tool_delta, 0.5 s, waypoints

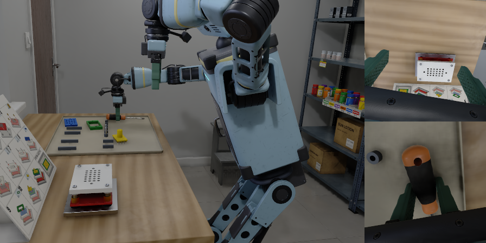R -325 475 1762, 1 100 0, -20 1 98, 32. L -69 154 995, 0 100 0, 3 0 -100, 110. Base. Camera 491, 1 26 96, 100 -5 0

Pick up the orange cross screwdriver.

R500492464501501499483 L490499484502500490500 B500500500
